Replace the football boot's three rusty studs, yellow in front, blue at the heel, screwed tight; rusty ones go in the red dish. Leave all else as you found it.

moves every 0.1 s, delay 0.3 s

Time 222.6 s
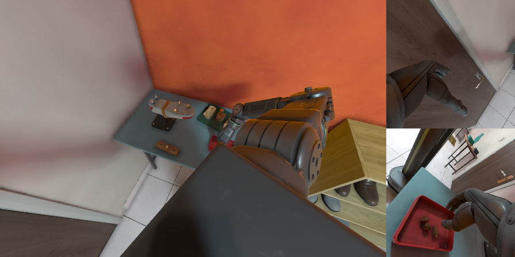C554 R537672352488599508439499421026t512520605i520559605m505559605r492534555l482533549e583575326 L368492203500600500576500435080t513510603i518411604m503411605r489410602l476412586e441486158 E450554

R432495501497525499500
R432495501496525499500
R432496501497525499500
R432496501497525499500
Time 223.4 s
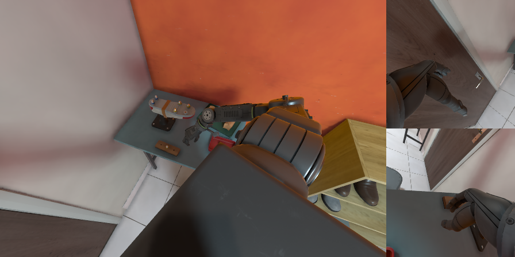C554 R494670353497600505406498466027t512520605i520559605m505559605r492534555l482533550e572586330 L368492203500600500576500435080t513510603i518411604m503411605r489410602l476412586e441486158 E450554

R443496501498522499500
R454496500498517499500
R470497500499512500500
R484498500
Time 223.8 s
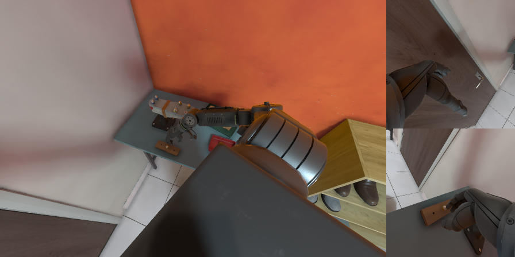C554 R472669353499600501400499492027t512520605i520559605m505559605r492534555l482533550e561595331 L368492203500600500576500435080t513510603i518411604m503411605r489410602l476412586e442486158 E450554

hold
hold
hold
hold
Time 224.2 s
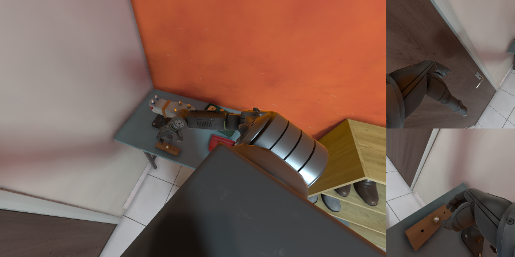C554 R463668353500600500400500505027t512520605i520559605m505559605r492534555l482533550e552601330 L368492203500600500576500435080t513510603i518411604m503411605r489410602l476412586e442486158 E450554

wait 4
R502500499
hold
hold
hold
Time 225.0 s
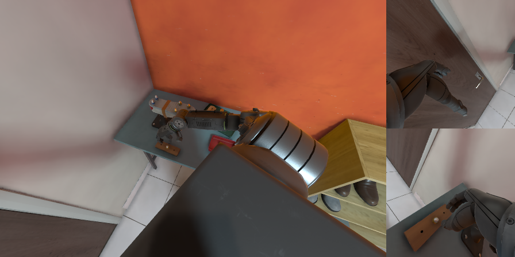C554 R462668353500600500400500506027t512520605i520559605m505559605r492534555l482533550e552601330 L368492203500600500576500435080t513510603i518411604m503411605r489410602l476412586e442486158 E450554

hold
R500499500e499507494
Re498515486
Re496522478
Re495525473
Re494521476
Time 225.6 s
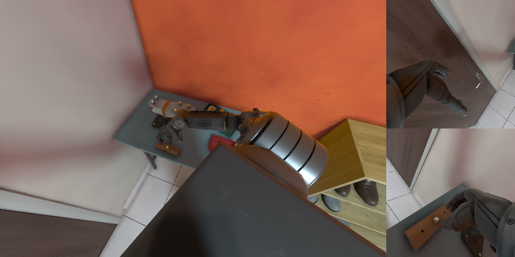C554 R463668353500600500400500506027t512520605i520559605m505559605r492534555l482533550e552601330 L368492203500600500576500435080t513510603i518411604m503411605r489410602l476412586e442486158 E450554

hold
hold
hold
R501500499
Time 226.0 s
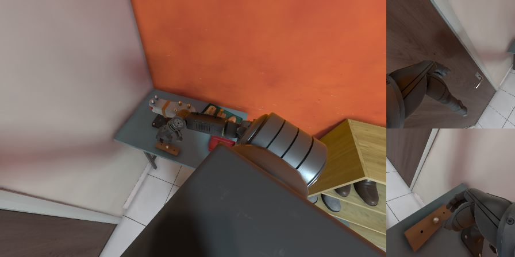C554 R462668353500600500400500505027t512520605i520559605m505559605r492534555l482533550e551608323 L368492203500600500576500435080t513510603i518411604m503411605r489410602l476412586e442486158 E450554

hold
hold
R500506500
R499514500
R499522500
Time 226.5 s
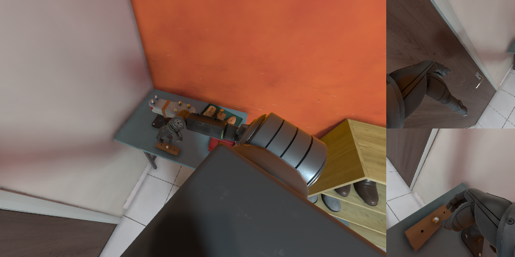C554 R462668353500600500400500506027t512520605i520559605m505559605r492534555l482533550e550610321 L368492203500600500576500435080t513510603i518411604m503411605r489410602l476412586e442486158 E450554

R499525500500500499500
R500525500
R500523499
R501520499
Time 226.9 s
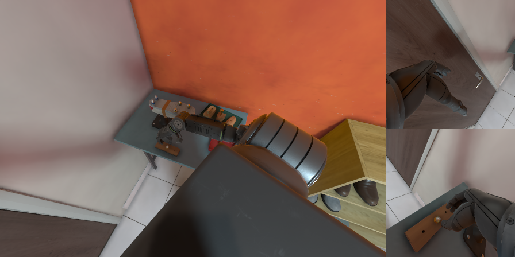C554 R462672353500600500400500506027t512520605i520559605m505559605r492534555l482533550e549611320 L368492203500600500576500435080t513510603i518411604m503411605r489410602l476412586e442486158 E450554

R501517499
R501511500
hold
hold
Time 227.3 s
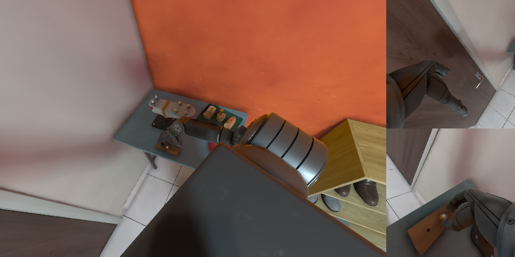C554 R462680353501600500400501505027t512520605i520559605m505559605r492534555l482533550e546613319 L368492203500600500576500435080t513510603i518411604m503411605r489410602l476412586e442486158 E450554

Rt500504500i500497500m500498500
Rt500506500i500494500m500496500
Rm500496500
Rt500505500i500494500m500496500
